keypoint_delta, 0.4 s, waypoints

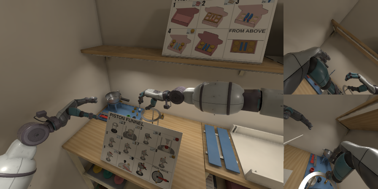R 16 454 608, -41 88 24, -68 -47 56, 36, tips 21 30 153, 30 86 155, 6 87 154. L -257 378 479, 90 24 36, 35 10 -93, 119, tips 21 13 152, 30 -130 154, 6 -130 154. Base. Camera 696, 0 52 85, 100 0 0

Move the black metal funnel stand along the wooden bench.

R494531505500497517505498508t500499500i500500499 L500500498500499501499495500t500500500 B500500500
